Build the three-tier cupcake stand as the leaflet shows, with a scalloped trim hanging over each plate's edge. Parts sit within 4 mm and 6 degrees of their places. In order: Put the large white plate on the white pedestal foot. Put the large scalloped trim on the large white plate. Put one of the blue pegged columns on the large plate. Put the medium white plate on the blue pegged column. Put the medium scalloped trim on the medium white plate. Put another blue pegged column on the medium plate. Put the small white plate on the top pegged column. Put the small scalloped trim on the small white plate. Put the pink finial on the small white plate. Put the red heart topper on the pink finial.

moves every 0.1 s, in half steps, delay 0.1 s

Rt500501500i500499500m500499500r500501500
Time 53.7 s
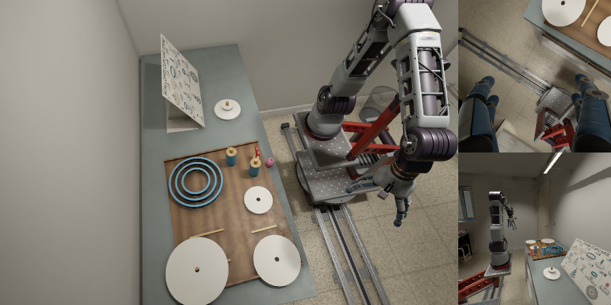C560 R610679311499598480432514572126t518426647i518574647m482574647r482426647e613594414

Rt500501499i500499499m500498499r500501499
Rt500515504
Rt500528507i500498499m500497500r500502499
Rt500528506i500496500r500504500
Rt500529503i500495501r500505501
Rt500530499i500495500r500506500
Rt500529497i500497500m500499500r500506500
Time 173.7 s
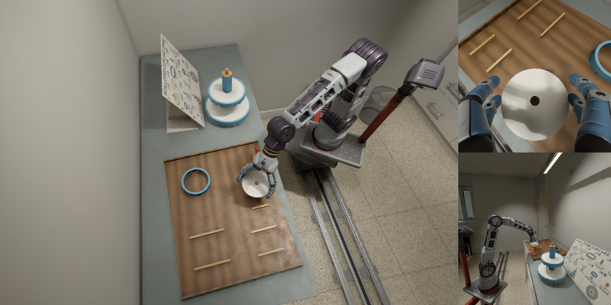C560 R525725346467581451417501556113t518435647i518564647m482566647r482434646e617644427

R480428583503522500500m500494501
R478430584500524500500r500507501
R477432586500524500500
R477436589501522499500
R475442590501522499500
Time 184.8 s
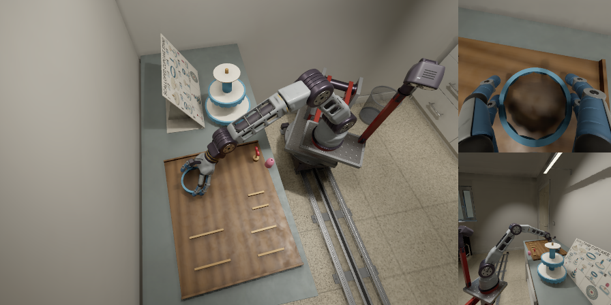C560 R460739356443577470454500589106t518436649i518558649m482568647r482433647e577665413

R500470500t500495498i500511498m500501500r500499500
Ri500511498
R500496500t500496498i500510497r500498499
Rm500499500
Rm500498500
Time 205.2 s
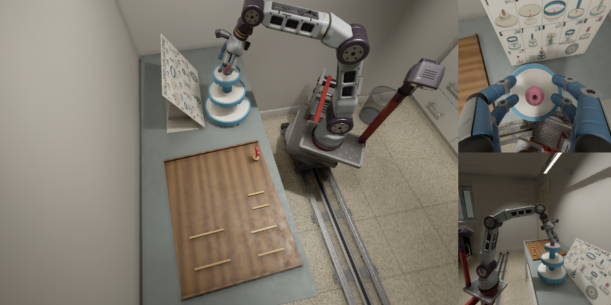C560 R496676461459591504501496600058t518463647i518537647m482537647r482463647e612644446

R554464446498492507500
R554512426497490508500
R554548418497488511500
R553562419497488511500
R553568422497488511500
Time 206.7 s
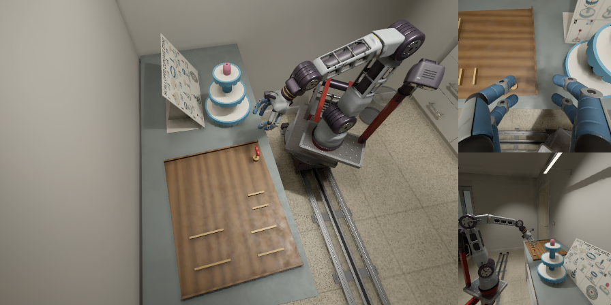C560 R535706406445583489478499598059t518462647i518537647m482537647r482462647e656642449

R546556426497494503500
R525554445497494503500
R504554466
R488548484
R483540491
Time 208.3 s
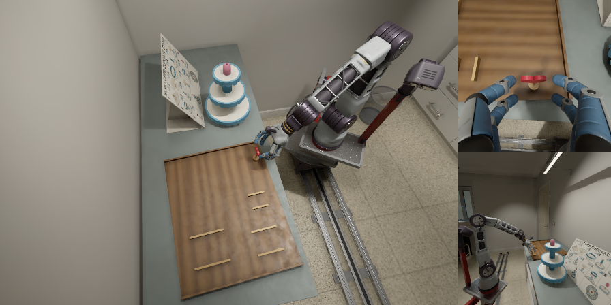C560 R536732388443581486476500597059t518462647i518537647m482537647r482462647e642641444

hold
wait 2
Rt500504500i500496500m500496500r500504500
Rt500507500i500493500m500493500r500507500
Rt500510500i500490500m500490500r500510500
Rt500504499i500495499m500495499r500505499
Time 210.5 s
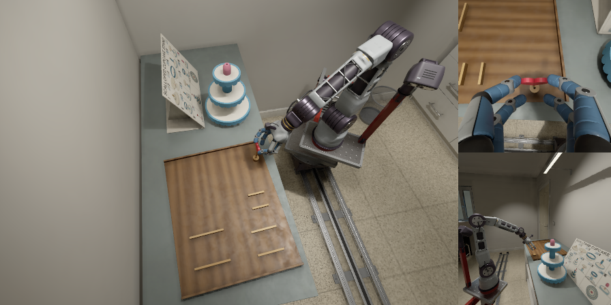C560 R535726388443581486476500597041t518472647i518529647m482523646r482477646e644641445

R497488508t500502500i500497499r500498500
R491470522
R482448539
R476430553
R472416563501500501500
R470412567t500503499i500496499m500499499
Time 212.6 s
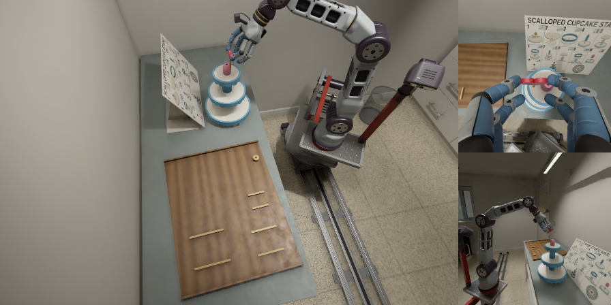C560 R505658456444582488476498597041t518471647i518529647m482525646r482475646e626642445

R488508528t500507499i500491498m500494499r500506499
R496526507m500495499r500505499
R500518500t500505499i500493499m500499500r500501500
Rt500504499i500494499m500502500r500498500
Rt500503499i500495499m500503500
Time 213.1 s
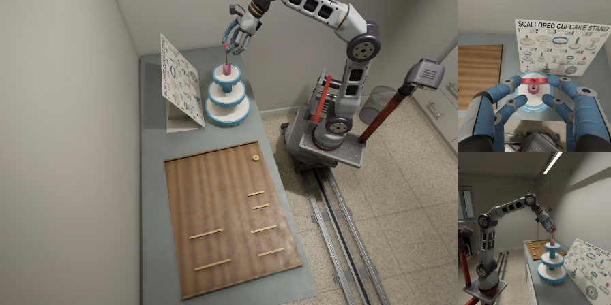C560 R502658463443582488477497597040t518472647i518528647m482520645r482479645e621642447

Rm500503501r500497501
R500504500t500502500i500496500m500503501r500497501
R501512499501500501500
R501520499
R501524499i500497499m500501500
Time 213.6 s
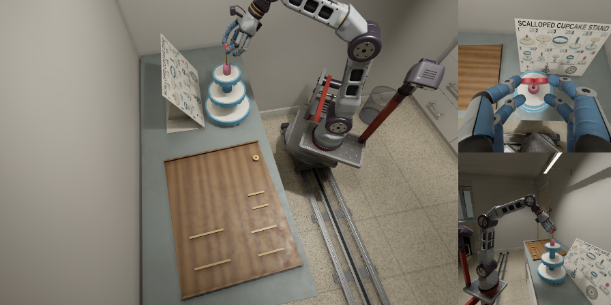C560 R502658463443582489477497597041t518472647i518529647m482524646r482476646e622642447

R500524500r500499500
R501522499m500501500
R501518499t500502499
hold
hold
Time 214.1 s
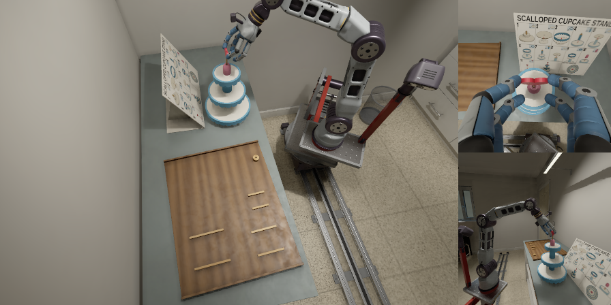C560 R502664463443581489477497597041t518472647i518529647m482525646r482475646e625642446

Ri500496499
Rt500504499i500494499m500497499r500503499
Rt500502500i500497500m500499500r500501500
Rt500500501i500501500m500501500r500499500
Rt500499500
Rt500499500i500501500m500502500r500498500
Rt500499499i500501500m500502500r500498500
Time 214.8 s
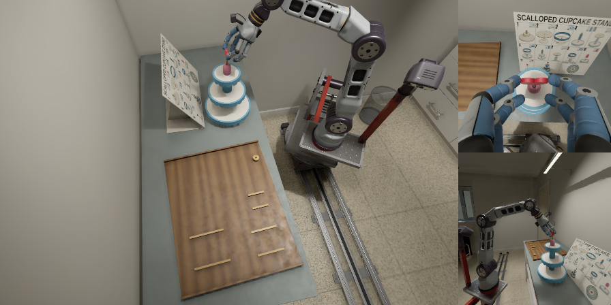C560 R502664463443581489477497597043t518471647i518530647m482525646r482474646e625642446

Rt500498500i500502500m500503500r500497500
Rt500495500i500505500m500506500r500494500
Rt500492500i500508500m500510500r500490500
Rt500491500i500509500m500512501r500489501
Ri500506500
Rt500497500m500505500r500495500
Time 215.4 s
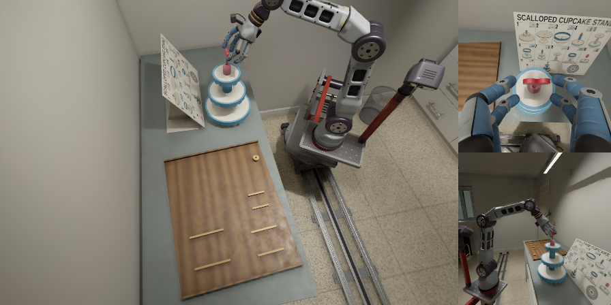C560 R502664463443581489477497597060t518461647i518538647m482537647r482464647e625642446

hold
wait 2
R510486502t500497500i500504500m500504500r500496500
R521468505t500493500i500507500m500507500r500493500
R541452508t500490500i500510500m500510500r500490500
R555448511t500489500i500511500m500511500r500489500
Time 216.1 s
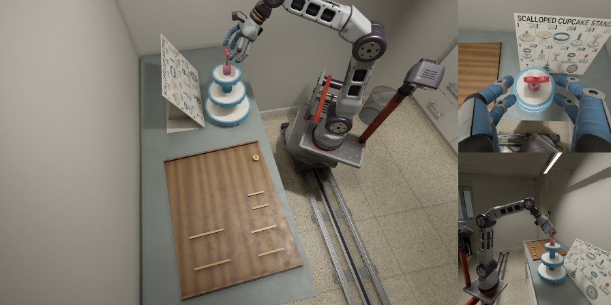C560 R504661463443581489477497597069t518457647i518542647m482542647r482458646e626642446

R573452513t500489500i500512500m500512500r500488500
R580466515t500489500i500512500m500512500r500488500
R583476515t500490500i500511500m500511500r500489500
R575482515
R559486513
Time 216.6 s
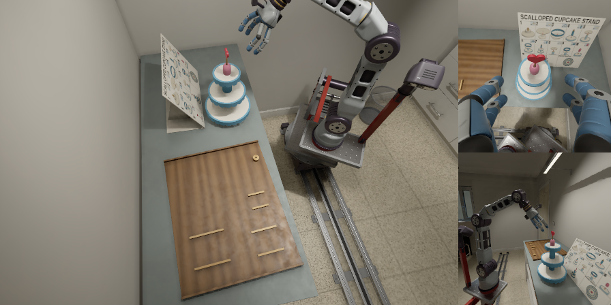C560 R522651466442581489477497597103t518440647i518559647m482559647r482441647e638641443

R541492508
R520496503
hold
hold
R500500500
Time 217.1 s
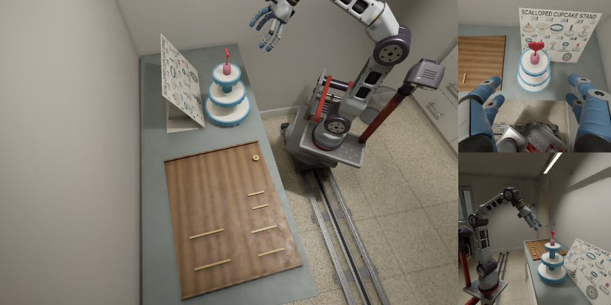C560 R531649468443581489477497597110t518437647i518563647m482563647r482437647e644641440

hold
hold
hold
hold
hold
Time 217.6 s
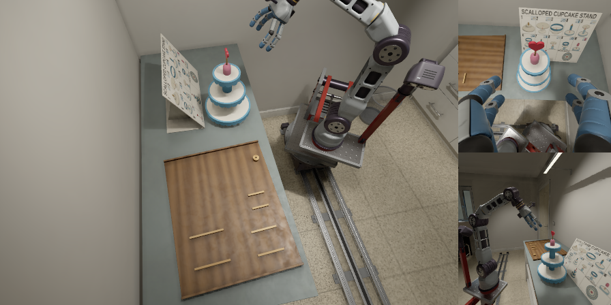C560 R531649468443581489477497597110t518437647i518563647m482563647r482437647e644641440

hold
hold
hold
hold
hold
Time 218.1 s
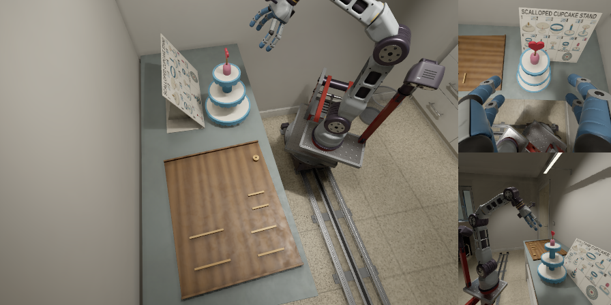C560 R531649468443581489477497597110t518437647i518563647m482563647r482437647e644641440

done
